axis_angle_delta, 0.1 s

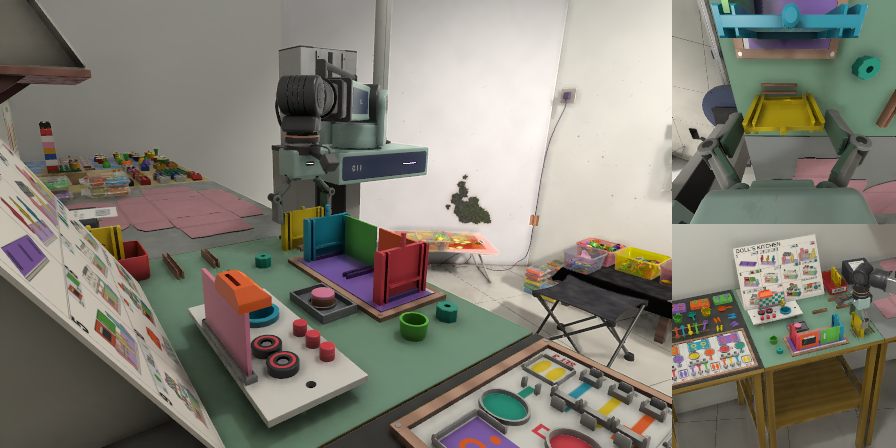R 403 -390 57, 0 0 -100, 5 -100 0, 96. Camera 1064 -766 269, -79 54 -28, 56 83 1

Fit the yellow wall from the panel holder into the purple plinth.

position: 0.0 0.0 -0.4
